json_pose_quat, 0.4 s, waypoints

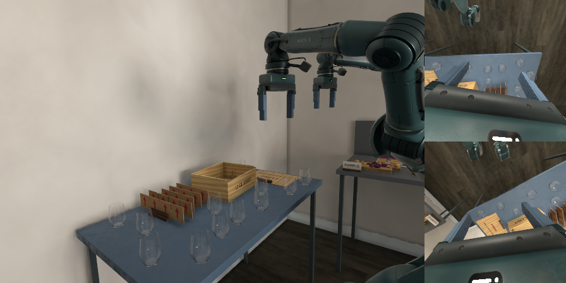R 415 15 1262, 0 0 -100, 0 100 0, 110. L 305 452 1244, 0 0 -100, 0 100 0, 110. Base. Camera -185 1020 1281, 82 -55 -15, -56 -83 -4
{"right": {"position": [0.415, 0.015, 1.262], "rotation": [0.001, 0.000, 1.000, 0.000], "gripper": 0.110}, "left": {"position": [0.305, 0.452, 1.244], "rotation": [0.002, 0.000, 1.000, 0.001], "gripper": 0.110}, "base": [0.000, 0.000, 0.000]}

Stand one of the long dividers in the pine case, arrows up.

{"right": {"position": [0.416, 0.015, 1.261], "rotation": [0.000, 0.000, 1.000, -0.001]}, "left": {"position": [0.307, 0.452, 1.243], "rotation": [0.001, 0.000, 1.000, 0.001]}, "base": [0.094, 0.005, 0.068]}
